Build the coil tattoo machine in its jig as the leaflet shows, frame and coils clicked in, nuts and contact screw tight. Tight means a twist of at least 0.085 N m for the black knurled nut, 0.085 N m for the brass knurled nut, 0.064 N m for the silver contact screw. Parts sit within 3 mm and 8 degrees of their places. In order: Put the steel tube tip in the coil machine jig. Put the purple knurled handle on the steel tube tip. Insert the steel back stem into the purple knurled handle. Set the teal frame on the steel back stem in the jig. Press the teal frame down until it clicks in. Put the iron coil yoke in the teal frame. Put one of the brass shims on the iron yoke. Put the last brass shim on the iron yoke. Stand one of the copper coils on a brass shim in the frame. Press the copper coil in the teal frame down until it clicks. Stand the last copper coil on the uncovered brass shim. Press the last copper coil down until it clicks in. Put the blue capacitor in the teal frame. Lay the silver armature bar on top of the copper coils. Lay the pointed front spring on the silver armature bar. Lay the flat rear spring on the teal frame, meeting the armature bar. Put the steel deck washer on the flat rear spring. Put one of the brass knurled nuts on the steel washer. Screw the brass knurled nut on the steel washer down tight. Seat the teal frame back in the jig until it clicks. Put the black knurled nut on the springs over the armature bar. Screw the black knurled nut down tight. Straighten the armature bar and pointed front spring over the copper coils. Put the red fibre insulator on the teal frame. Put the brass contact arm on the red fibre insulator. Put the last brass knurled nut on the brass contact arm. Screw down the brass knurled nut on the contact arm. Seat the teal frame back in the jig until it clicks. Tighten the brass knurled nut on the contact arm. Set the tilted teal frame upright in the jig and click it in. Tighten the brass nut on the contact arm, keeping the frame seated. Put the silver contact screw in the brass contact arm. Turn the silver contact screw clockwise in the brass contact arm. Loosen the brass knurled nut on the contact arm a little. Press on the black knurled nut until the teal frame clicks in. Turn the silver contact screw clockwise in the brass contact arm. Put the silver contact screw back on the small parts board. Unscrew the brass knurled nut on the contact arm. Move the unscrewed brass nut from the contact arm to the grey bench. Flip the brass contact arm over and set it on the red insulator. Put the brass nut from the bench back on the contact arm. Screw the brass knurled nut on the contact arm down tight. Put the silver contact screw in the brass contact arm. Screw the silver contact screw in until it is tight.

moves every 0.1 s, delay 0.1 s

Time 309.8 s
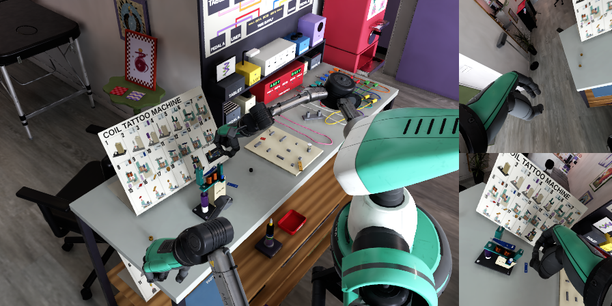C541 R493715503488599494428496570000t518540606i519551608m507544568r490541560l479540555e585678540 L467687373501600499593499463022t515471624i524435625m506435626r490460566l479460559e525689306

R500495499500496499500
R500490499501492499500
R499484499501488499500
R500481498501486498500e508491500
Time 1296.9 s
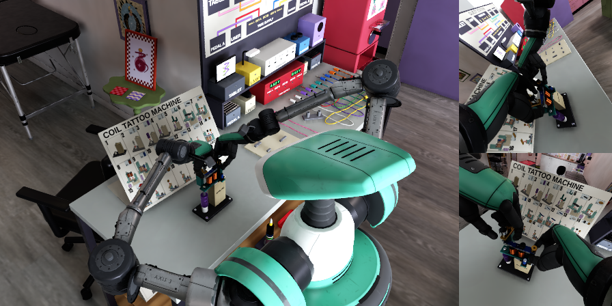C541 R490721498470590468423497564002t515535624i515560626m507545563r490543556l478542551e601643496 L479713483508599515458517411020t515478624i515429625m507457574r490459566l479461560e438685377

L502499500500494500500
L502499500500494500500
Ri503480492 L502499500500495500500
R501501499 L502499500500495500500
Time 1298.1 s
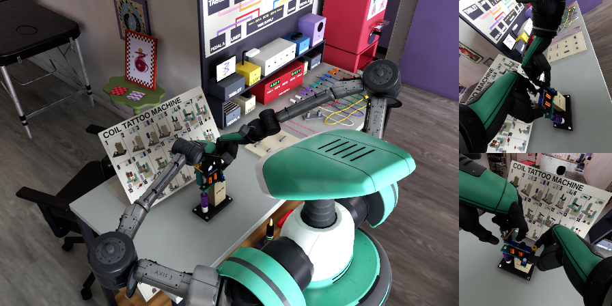C541 R490722497470590468423497564002t516535624i515560626m507545563r490543556l478542551e601643496 L482713484503599514478514403020t515478624i515429625m507457574r490459566l479461560e438679378

L507501507496499501500
L504501504498500500500
hold
hold
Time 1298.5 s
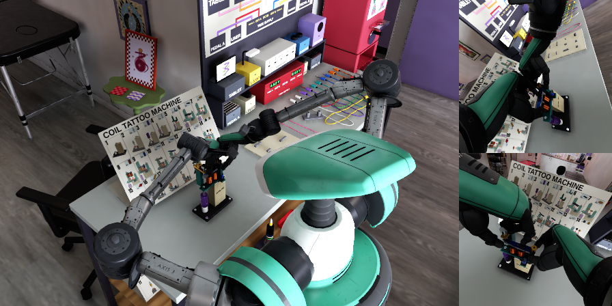C541 R491722497470590468423497564002t516535624i515560626m507545563r490543556l478542551e601643496 L484714486502599510479511403020t515478624i515429625m507457574r490459566l479461560e440678382

L500499499
hold
L500501500
L500502500
L500503500
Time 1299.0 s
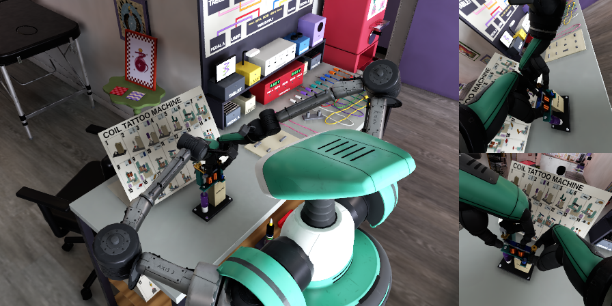C541 R491722497470590468423497564002t516535624i515560626m507545563r490543556l478542551e601643496 L484714486503599511479511403020t515478624i515429625m507457574r490459566l479461560e440678382

L500503499
L500504499
hold
L499504500
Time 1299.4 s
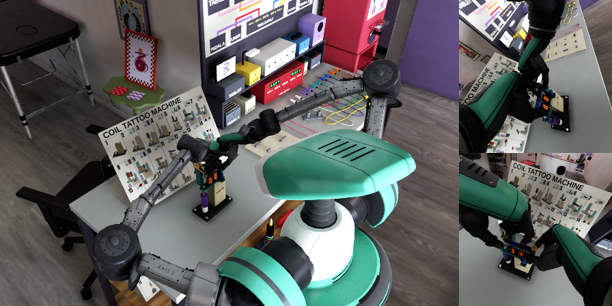C541 R491722497470590468423497564002t516535624i515560626m507545563r490543556l478542551e601643496 L484714485503599511479512403020t515478624i515429625m507457574r490459566l479461560e440679381

Rt502520492 Li500500501
hold
hold
R500500500
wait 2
L500505500
L500506500i500499500
L499507500
hold
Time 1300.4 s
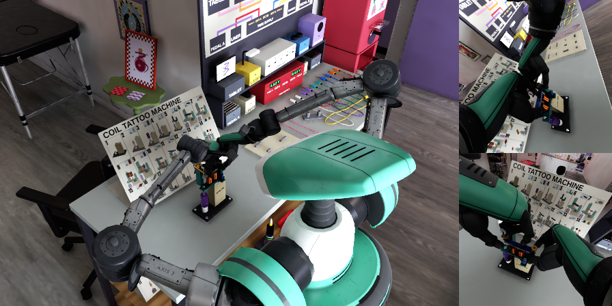C541 R491722497470590468423497564002t515535624i515561626m507545563r490543556l478542551e601643496 L484714486503599512479512403020t515478624i515429626m507457574r490459566l479461560e439679381

hold
L500507500
Li499499500
L499508500
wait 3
L499509500
hold
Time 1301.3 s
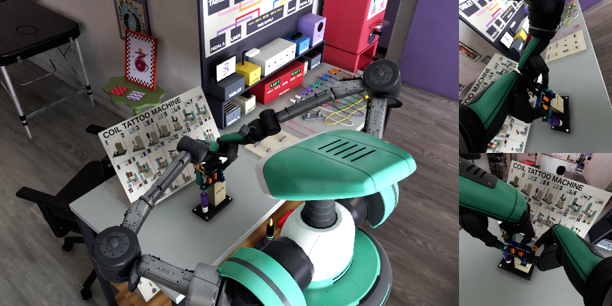C541 R491722497470590468423497564002t515536624i515561626m507545563r490543556l478542551e601643496 L484715485503599513479513403020t515478624i515429625m507457574r490459566l479461560e439680381

L499510500
Li500500501
L499510500
Rt502519493i503480493
L499511500
hold
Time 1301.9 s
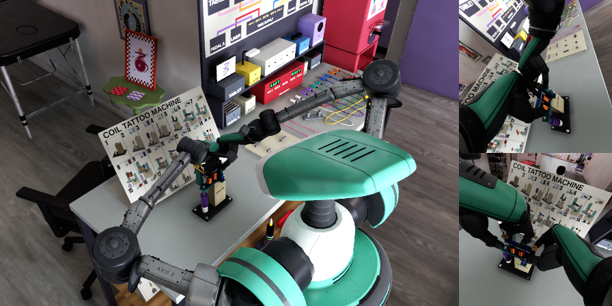C541 R491722497470590468423497564002t515536624i515561626m507545563r490543556l478542551e601643496 L484715486503599513479514403020t515478624i515429625m507457574r490459566l479461560e439680381

hold
L499508500
L499505500i501499501
Rt502518493i504479492 L500502500
L500500501
L500497501
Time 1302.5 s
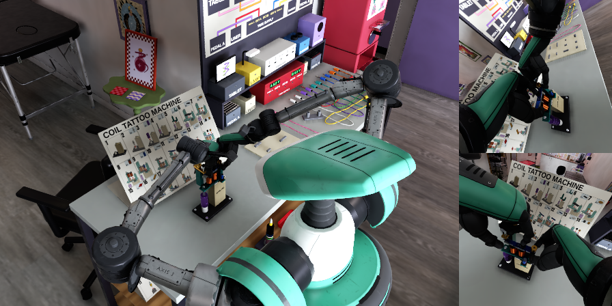C541 R491722497470590468423497564002t515536624i515561626m507545563r490543556l478542551e601643496 L484715485503599512479513403020t515478624i515428626m507457574r490459566l479461560e439680381

L500494500i500499500
L501492500
L501492500i499500499
hold
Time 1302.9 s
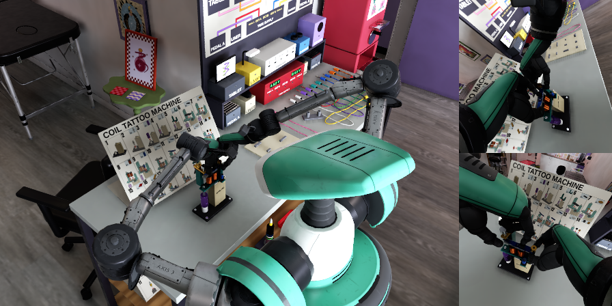C541 R491722497470590468423497564002t515535624i517560626m507545563r490543556l478542551e601643496 L484713486503599511479511403021t515478624i516428626m507457574r490459566l479461560e440679382

hold
hold
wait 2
L500489499t500496500i500504500
L500480499
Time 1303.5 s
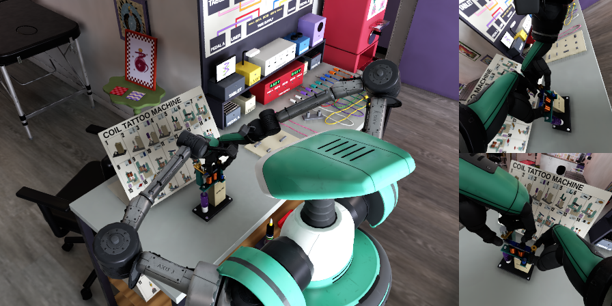C541 R491722497470590468423497564002t515535624i517560626m507545563r490543556l478542551e601643496 L484711486503599510479511403019t515477624i515429625m507457574r490459566l479461560e440678382

L499478500500502500500i500504500
L498485500500505500500t500497500i500504500
L496492500500507500500i500504500
L496496500500509500500t500497500
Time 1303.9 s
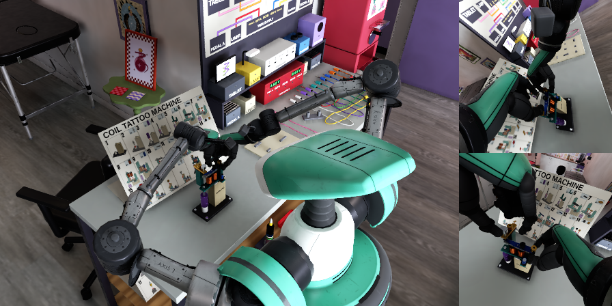C541 R491722497470590468423497564002t515535624i517560626m507545563r490543556l478542551e601643496 L483704486503599510475511404013t515473624i515433625m507457574r490459566l479461560e440676382

L496499500499509501500t500492499i501509498m500500499r500500499l500500499
L496500501499510501500t499500500i500501500m499500500r500501500l500499500
L496500501499510501500t500496499i501505499e501501503
L495500500499509500500t499503501i499496501m500500501r500500501l500500501
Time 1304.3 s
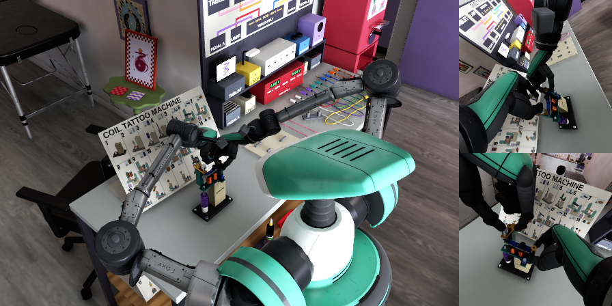C541 R491722497470590468423497564002t515535624i517560626m507545563r490543556l478542551e601643496 L481704486503600509461509409007t515469624i516439625m506457574r490460566l479460559e441678384

L496499500499509500500t500502501
L496500500499510500500
L496500500499510501500
L496499500500509501500
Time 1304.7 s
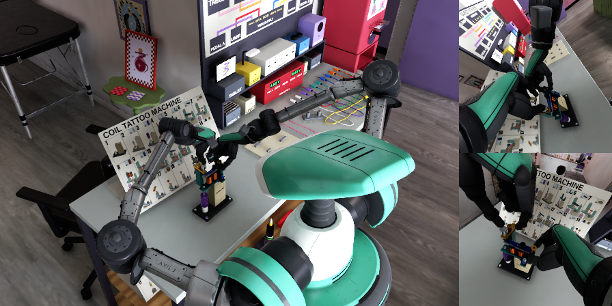C541 R491722497470590468423497564002t515535624i517560626m507545563r490543556l478542551e601643496 L480704486504600507450508414010t515471624i515436625m506457574r490460567l478461560e441679385

L496499500500509500500
L495500500499510500500
L495500500499510500500
L496500500499509501500
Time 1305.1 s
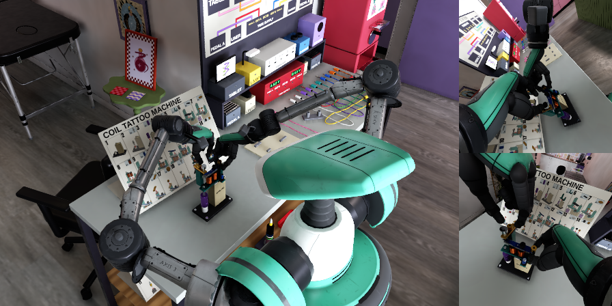C541 R491722497470590468423497564002t515535624i517560626m507545563r490543556l478542551e601643496 L478704486505600506439507421010t515471624i515436625m506457574r490460567l478461560e442681387

L496500500499509501500
L496499500499509501500
L496499501499510501500
L496500501499510500500
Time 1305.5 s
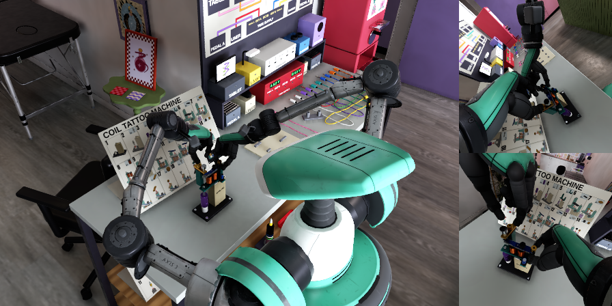C541 R491722497470590468423497564002t515535624i517560626m507545563r490543556l478542551e601643496 L476704486504600504429506429010t515471624i515436625m506457574r490460567l478461560e443681391

L497500500499509500500
L496500500500509500500
Rt503519493i503479492 L496501500500509501500
L496504500499508501500
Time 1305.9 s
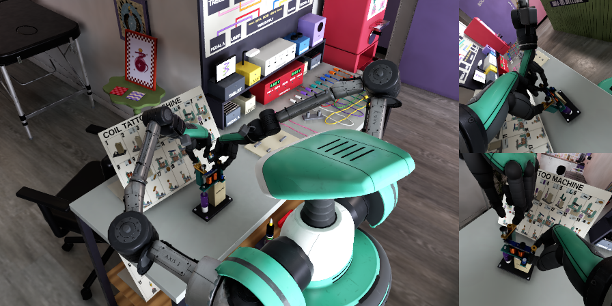C541 R491722497470590468423497564002t515535624i517560626m507545563r490543556l478542551e601643496 L474704487504600503420505440010t515471624i515436625m506457574r490460567l478461560e445682394

L498510500e502500503
L499514500
L498511499
hold
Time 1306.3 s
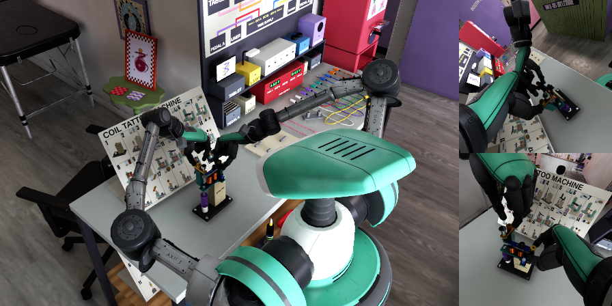C541 R491722498470590468423497564002t517535624i519560626m507545563r490543556l478542551e601642496 L473709487504600502417504444010t515471624i515436625m506457574r490460567l478461560e446683395

hold
hold
R500499498 L501501499
L501503499
L500504499500501500500
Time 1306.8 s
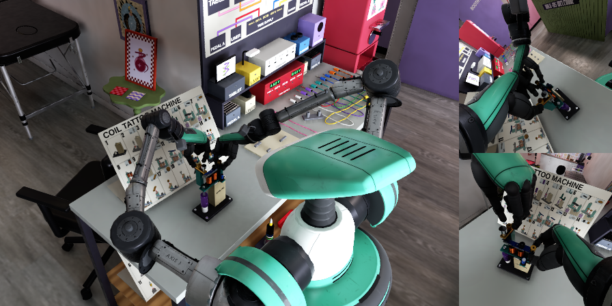C541 R491722498470590468423497564002t517535624i519560626m507545563r490543556l478542551e601642496 L473709487504600502417504444010t515471624i515436625m506457574r490460567l478461560e446683395

L500504499
L501504499
L501504499
L500503499
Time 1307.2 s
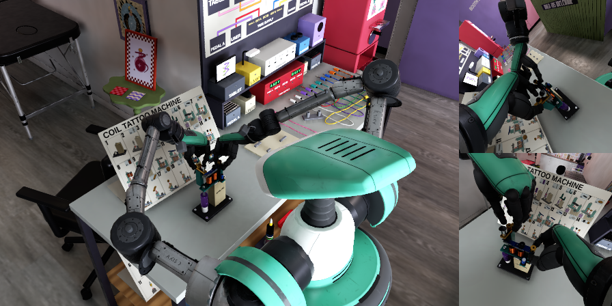C541 R491722498470590468423497564002t517535624i519560626m507545563r490543556l478542551e601642496 L474711487504600501417504445010t515471624i515436625m506457574r490460567l478461560e446684395

hold
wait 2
Lt500494500i501504500
hold
Lt500494500i500505500
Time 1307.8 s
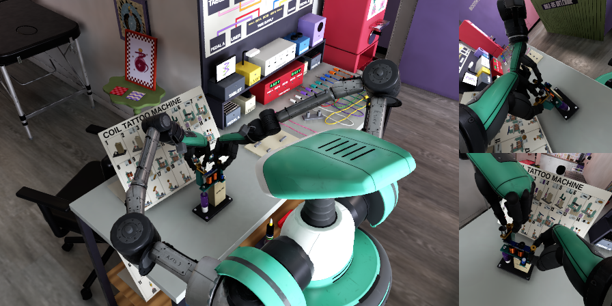C541 R491722498470590468423497564002t517535624i519560626m507545563r490543556l478542551e601642496 L473712487504600501417504445007t515469625i516438625m506457574r490460567l478461560e446685395

Lt500495500i500504500
Rt503520493i500480492 Lt500498500i500501500
Lt501494498i501505498m500500499r500500498l500500499
Lt501491497i501508497m500500497r500500497l501500497
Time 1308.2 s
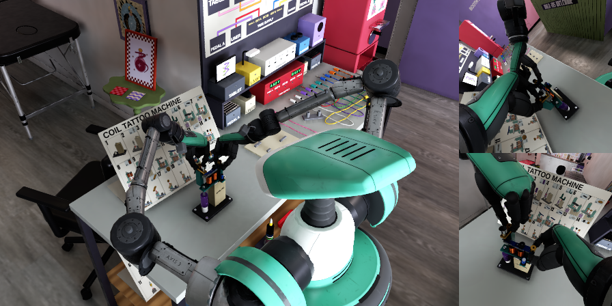C541 R491722498470590468423497564002t517535624i518560626m507545563r490543556l478542551e601642496 L473712487504600502417504445003t515466625i516440626m506457574r490460567l478461560e446685395

Lr500500497
Lt500491497i501509497m500500497r500500497l501499497
Lt501491497m500500497r500500497l501500497
Lm500500497r500500497l501500498
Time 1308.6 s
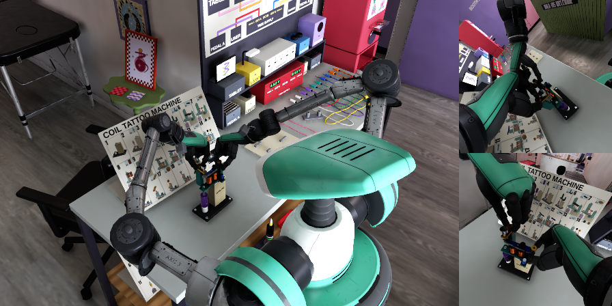C541 R490722497470590468423497564002t516535624i515560626m507545563r490543556l478542551e601643496 L473712487504600501417504445001t515465624i516440625m507456570r490460562l479460556e446685395

Lm500500497r500500497l500500498
hold
Lm500500497r500499497l500500498
hold
Lm500500497r500499498l500499498
hold
Lt502488496i502513496m500499498r499499499
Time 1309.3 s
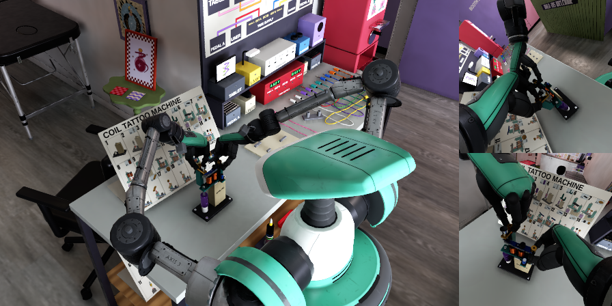C541 R490722497470590468423497564002t516535624i515560626m507545563r490543556l478542551e601643496 L473712487504600502417504445001t515465624i516440625m507456565r490459557l479460552e446685395

Lt504475489i505525489m500499500r499499500l500499500
Lt506462480i508537479
Lt506459477i509539476m499500500r500499500
Lt507460477i509539475m500500499r500499499l500500499
hold
Rt503519493 L501499500m500500499r500499499
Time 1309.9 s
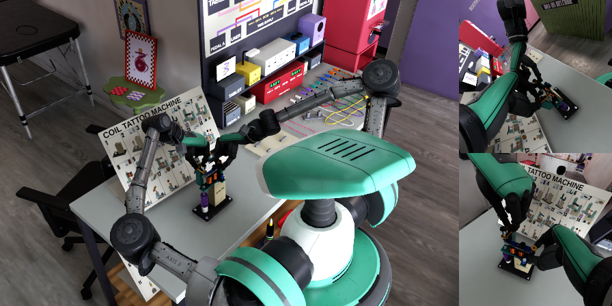C541 R490722497470590468423497564002t516535624i515560626m507545563r490543556l478542551e601643496 L473712487504600502417504445000t514463624i516442625m507455564r490458556l478459551e446685395

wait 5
L502499500
hold
hold
L501499500500494500500
L501499499500489500500
L501499499501491500500t509459476i509538476
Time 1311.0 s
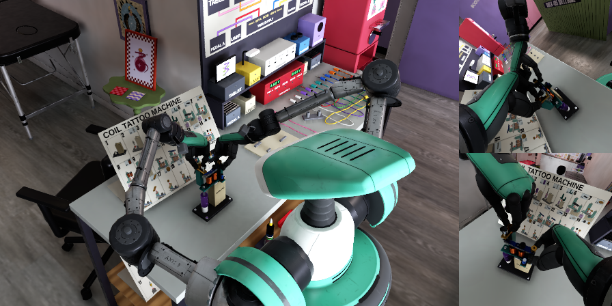C541 R490722497470590468423497564002t516535624i515560626m507545563r490543556l478542551e601643496 L474712486504600502421504439000t513463624i516442625m506455563r490457556l478459551e445685393

L501499500501496500500
L501499500500499500500
hold
hold
L501500500500494500500
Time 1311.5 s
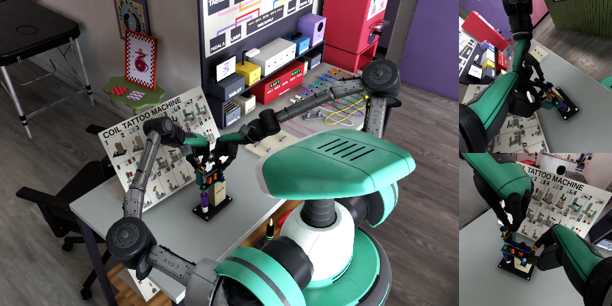C541 R490722497470590468423497564002t516535624i515560626m507545563r490543556l478542551e601643496 L474712486504600502423504436000t512463624i516442625m506455563r490457556l478459551e444685392

L501500500500489500500
L501500499500490500500t512459476
hold
hold
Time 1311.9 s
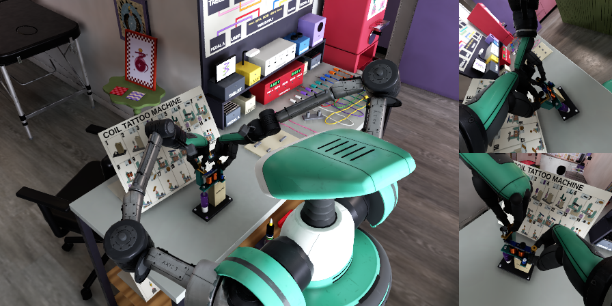C541 R490722497470590468423497564002t515535624i515560626m507545563r490543556l478542551e601643496 L474712486503600503430504429000t510463623i516442625m506455563r490457556l478459551e443685390

Rt502519493
hold
L500499500500497500500
L501499500500491500500t515460476i509538477
L501500499500489500500e496494492
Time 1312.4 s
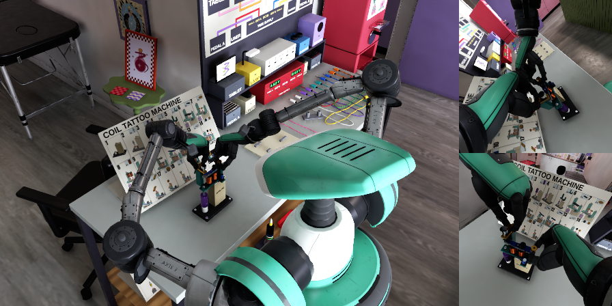C541 R490722497470590468423497564002t515535624i515560626m507545563r490543556l478542551e601643496 L474712486503600503433504426000t511463623i516442625m506455563r490457556l478459551e443685390

hold
hold
L496499500500499501500t499474484
Li508533478
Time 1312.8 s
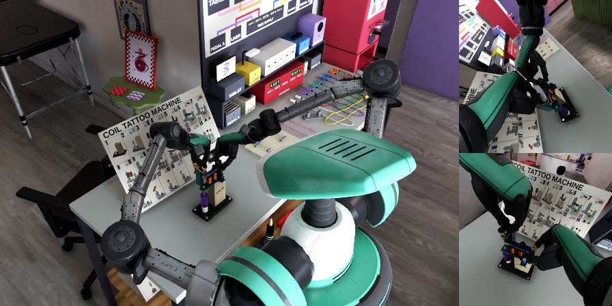C541 R491722497470590467423497564002t516535624i515560626m507545563r490543556l478542551e601643496 L475712487504600503439504421000t525448618i517448623m506455563r490457556l478459551e442683388

Lt489515507i499492502m500501511r500503510l501502509
Lt488514508i499495502
Lt491500501i502511495m500500507r500501506l501501505
Lt494484491i506530484m500500498r500499498l500499498
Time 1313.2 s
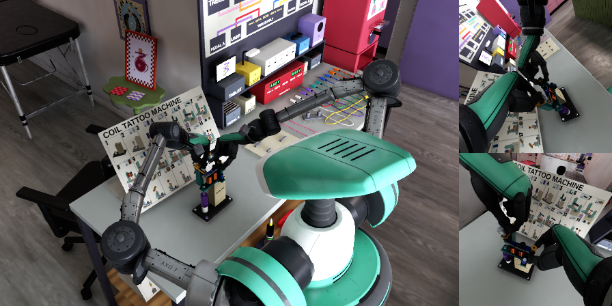C541 R491722497470590468423497564002t515535624i515560626m507545563r490543556l478542551e601643496 L474712487503600503439504421000t525445619i516444625m506456573r490460565l479461559e442683388

L500499499t490512506i500497501m500500501r500500501l500500501
Lt491504502i502509497m500500501r500500501l500500501
Lt493490493i504523488m500500499r500500499l500500499
Lt497477481i508535477m500500497r500500497l501500497
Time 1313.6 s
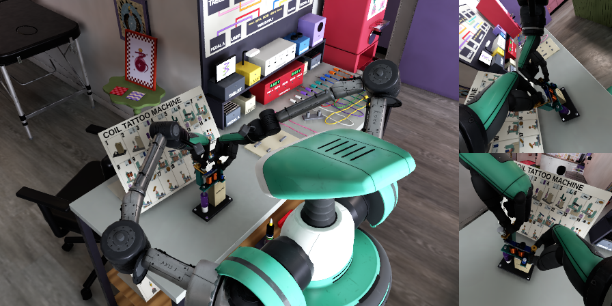C541 R491722497470590468423497564002t515535624i515560626m507545563r490543556l478542551e601643496 L475711487503600503439504421000t526445619i516445625m507456573r490460565l478461559e442683388

Li507534477m500500497r500500497l501499497
L500499499t496482486i506531480m500500497r500500497l501499498
Lt494492494i504522488m500500497r500500497l500500498
Rt501518493i504479492 Lt492500500i501511495m500500497l500500498
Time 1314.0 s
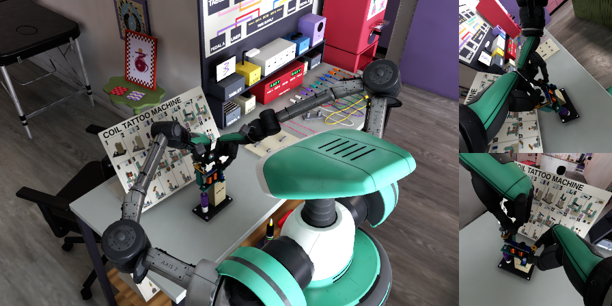C541 R491722497470590468423497564002t516535624i515561626m507545563r490543556l478542551e601643496 L476711487503600503439504421000t528440614i518452621m507456569r490459561l479460555e442683388

Lt491507503i499503499m500500497r500499497l500500498
Lt488512506i495494502m500500497r500499497l500499498
Lt485515507i491488504m500500497l500499498
Lt490516507i495489504m500499498r500499499
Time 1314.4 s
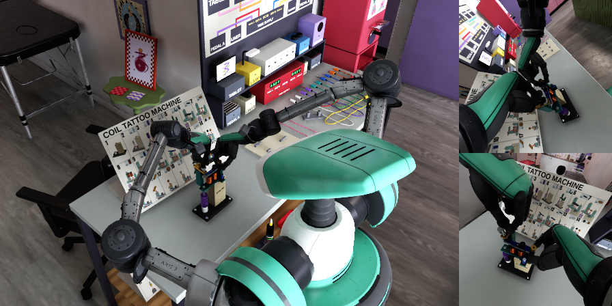C541 R491722497470590468423497564002t516536624i517561626m507545563r490543556l478542551e601643496 L476711487503600503439504421000t528444616i517451621m507456565r490459557l478459553e442683388

R499499499 Lt491516506m500499501r500499501l500500501
L498502499t495516506m500500502
Lt494519506i496492502m500501503r500501502
Ri502478491 Lt493523506i496492502m500501505r500501504l500500502
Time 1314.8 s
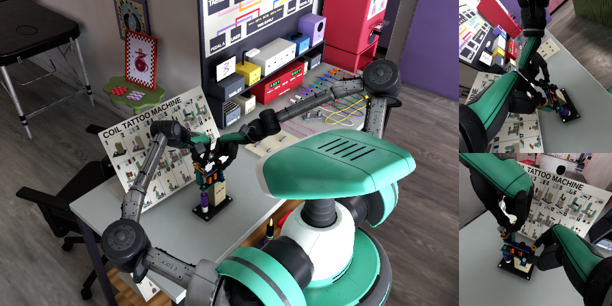C541 R491722498470590468423497564002t516535624i517560626m507545563r490543556l478542551e601643496 L475711487503600503439504421000t525448617i516442625m507456566r490458558l478459553e442683388

Lt495525506i496491501m500500505l501502504
Lt496521505m500500504l500501503
Lt495522506m499499503r500500502
Lt493524507r500500502l500500502
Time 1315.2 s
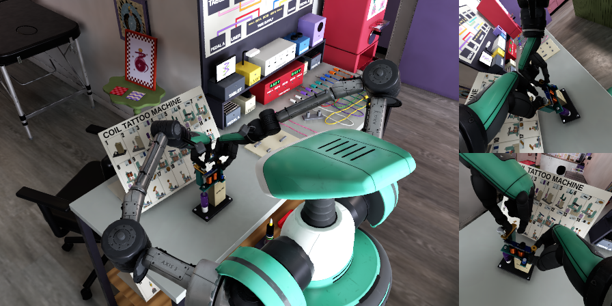C541 R491722497470590468423497564002t515535624i515560626m507545563r490543556l478542551e601643496 L476711487503600503439504421000t521456618i514433627m507456571r490459562l478460556e442683388

Lt491526507m500500502
Lt490528507r500500502
Lt489530506r500500502l500500501
Lt489531505m500500501
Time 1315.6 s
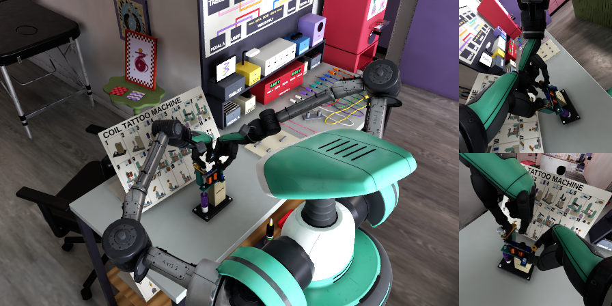C541 R491722497470590468423497564002t515535624i515560626m507545563r490543556l478542551e601643496 L477710487504600503439505421000t519458621i514432627m507456573r490459564l478460558e442683389

Lt489532505r500501501l501500501
Lt488533504
Lt488534504
L493505497t495512504i498507500
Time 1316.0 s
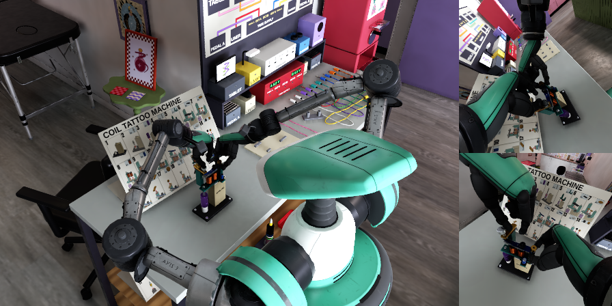C541 R491722497470590468423497564002t515535624i515560626m507545563r490543556l478542551e601643496 L477710487504600503439505421001t518459622i514432627m507456574r490460566l479460559e442682389

L494503498t498503501i499513497m500500499
L496502500t500486494i503527490m500500497r500500498l500500498
L500499502t496508503i498502500m500501500r499500500l500501500
L502496504t495511504i497494502
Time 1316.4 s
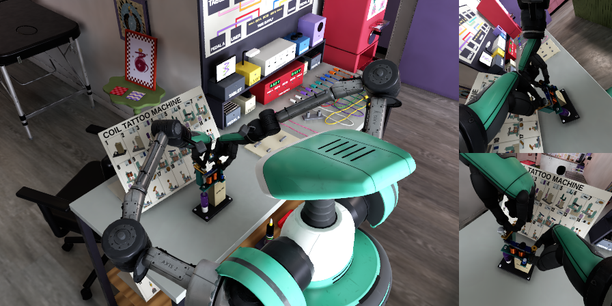C541 R490722497470590468423497564002t515535624i515560626m507545563r490543556l478542551e601643496 L476710487503600503439504421000t520455621i516446624m507456572r490460565l479460558e442682389

L502494504t496509503m500500502
L500492502t495508502i498499500l500500501
L498491501
L498490501t499501500i499501499
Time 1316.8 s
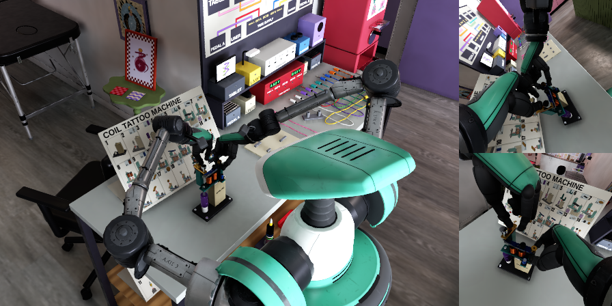C541 R490722497470590468423497564002t515535624i516560626m507545563r490543556l478542551e601643496 L477708489503600503439504421002t515465624i515439627m507456574r490460566l479461559e443681390

L498489501t501499500i500502499
L499490500t501498500
L500494500
hold
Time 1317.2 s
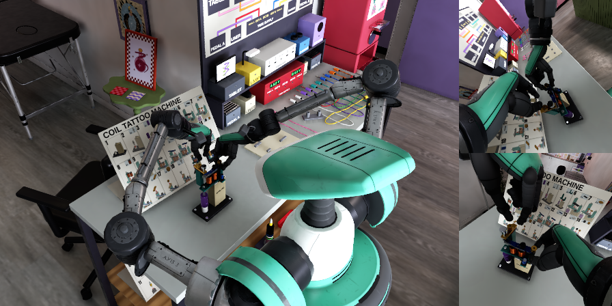C541 R490722497470590468423497564002t515535624i516560626m507545563r490543556l478542551e601643496 L476704489503600503439504421001t515464625i516441626m507456574r490460566l479461560e444680391

hold
Li500501500
hold
hold
L500500499
L499500499
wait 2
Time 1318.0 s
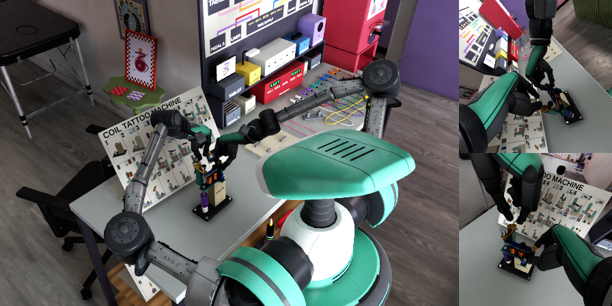C541 R490722497470590468423497564002t515535624i516560626m507545563r490543556l478542551e601643496 L476704489503600503439504421000t515464625i516442626m507456574r490460566l479461560e444680391

hold
L502501494502499498500t500504500i499496500
L504502489504497497500t500509500i499491500
L504502486505496497500t500509500
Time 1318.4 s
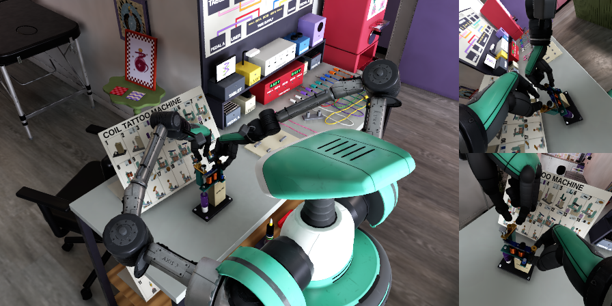C541 R490722497470590468423497564002t515535624i516560626m507545563r490543556l478542551e601643496 L476704487505600506441507420005t515468625i515439626m507456574r490460566l479461560e442681388

L504502486505496497500
L502506489505498496500
L501510493505499496500e493511481
L500514496505500496500e495512485
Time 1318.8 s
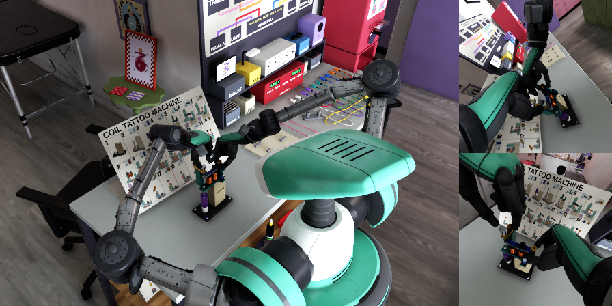C541 R490722497470590468423497564002t515535624i516560626m507545563r490543556l478542551e601643496 L478706483509599512444515418013t515473625i515434626m507456574r490460566l479461560e439684382

L500514497506500496500
L501514499505500496500
L502513501504500497500
L501508501502500498500
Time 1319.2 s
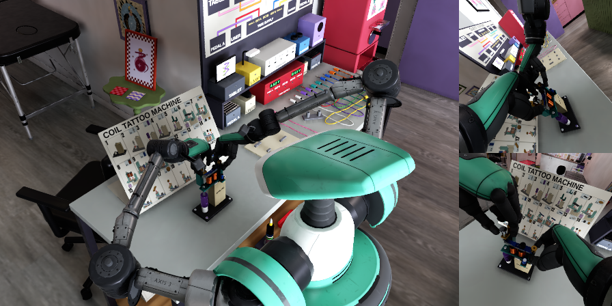C541 R490722497470590468423497564002t515535624i516560626m507545563r490543556l478542551e601643496 L478712483514597519445524420014t515473625i515434626m507456574r490460566l479461560e438689377

hold
L500499500
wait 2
Rt503528488i506469485
Rt503533484i507464480
R500500499t504534484
R500500498
